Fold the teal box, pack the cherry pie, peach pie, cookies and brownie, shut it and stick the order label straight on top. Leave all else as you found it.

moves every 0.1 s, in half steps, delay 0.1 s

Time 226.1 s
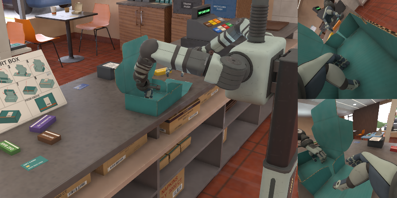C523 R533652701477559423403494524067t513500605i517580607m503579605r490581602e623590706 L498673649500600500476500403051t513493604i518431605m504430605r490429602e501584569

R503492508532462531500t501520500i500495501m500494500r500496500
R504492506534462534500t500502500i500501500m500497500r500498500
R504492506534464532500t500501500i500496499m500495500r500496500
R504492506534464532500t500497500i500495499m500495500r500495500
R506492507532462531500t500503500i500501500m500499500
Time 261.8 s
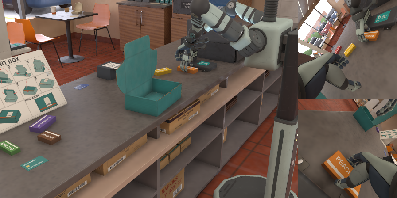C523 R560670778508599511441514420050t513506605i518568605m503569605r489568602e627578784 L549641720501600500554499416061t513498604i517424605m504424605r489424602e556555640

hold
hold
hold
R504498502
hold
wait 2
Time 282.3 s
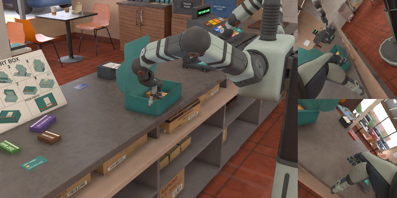C523 R581640720500600500423500564081t513492604i518587605m504588606r489587602e648542689 L505641579500600500454500411081t513509603i518415605m503413606r490412602e535562512

B512491514
B524483527
B535476540
B544470550
B550467556
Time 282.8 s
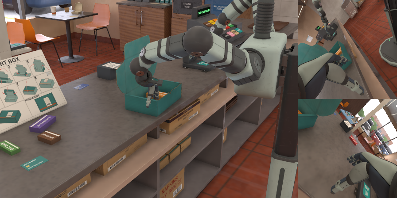C523 R564640727500600500418500557081t513492604i518587605m504588606r489587602e636543700 L501640579500600500463500407081t513509603i518415605m503413606r490412602e536562515

B553466558
B551467557
B546469552
B538474544
L507496494 B528481532
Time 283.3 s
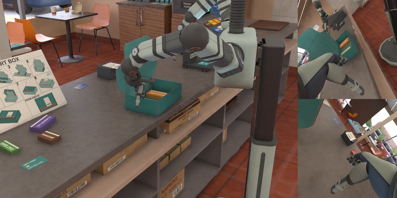C523 R521641739500600499408501539081t513492604i518587605m504588606r489587602e598542726 L488641582500600500482500402081t513509603i518415605m503413606r490412602e537562525

B516489519
hold
hold
hold
hold
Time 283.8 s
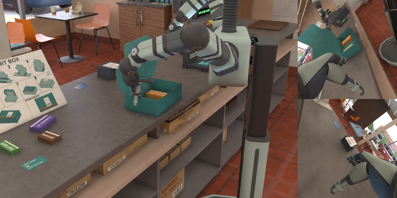C523 R512640740500600500406500535081t513492604i518587605m504588606r489587602e586542732 L487640581500600500486500401081t513509603i518415605m503413606r490412602e538562527

hold
hold
hold
hold
hold
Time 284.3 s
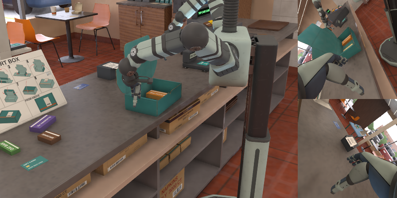C523 R511641740500600499406500535081t513492604i518587605m504588606r489587602e585542732 L486641582500600500486500401081t513509603i518415605m503413606r490412602e537562528

hold
R477502534500506500500t500499500i500501500m500501500r500502500
R449506570500512500500
R437510586500514500500
R439508587500514500500t500499500i500501500m500501500
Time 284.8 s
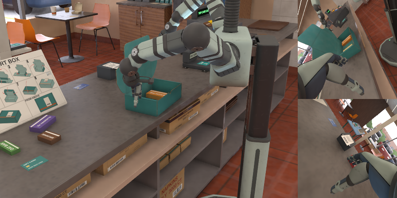C523 R505641749500600500408500540081t513491604i518588605m504588606r489589602e581544734 L486640581500600500486500401081t513509603i518415605m503413606r490412602e537562528

R443506584502516501500t500499500
R443504582502516501500t500499500r500501500
R442504582502516501500
R441504584502514501500
R441506584502514501500
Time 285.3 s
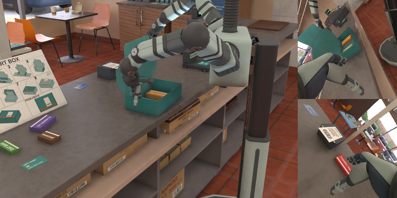C523 R488643771501600500414501552081t512490603i518588605m504589606r489590602e566554737 L486640581500600500486500401081t513509603i518415605m503413606r490412602e537562528

R441510584501514503500
R445524579501514503500
R453536569502512501500
R471528542502508501500
hold
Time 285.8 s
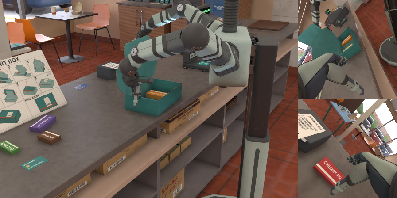C523 R474649790501600499421501561081t512490603i518588605m504589606r489590602e550572738 L486641582500600500486500401081t513509603i518415605m503413606r490412602e537562527

hold
hold
hold
R502500501
R497520497t500502501i500499500r500497500
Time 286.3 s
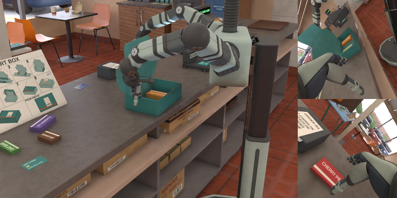C523 R473650791500600500421500562081t512490603i518588605m504589606r489590602e548575738 L486640581500600500486500401081t513509603i518415605m503413606r490412602e537562527

R491554492500498500500t500507502i500497501m500499500
R489574489t500502501i500499501r500499500
R494570493t500501501m500500499r500498500
R500558496t500506501i500498500m500498500
R503552497t500501500i499500500m500499500r500499500
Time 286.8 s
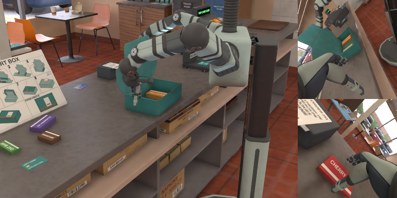C523 R470664789500600500421500561081t513494604i518585605m504588605r489587602e544584738 L486641582500600500486500401081t513509603i518415605m503413606r490412602e537562527

R505538498i500499500r500499500
R503518499t500497499i500501500m500498500
hold
hold
Rt500504500i500496500m500498500r500497500
Rt500506500m500495500r500495500
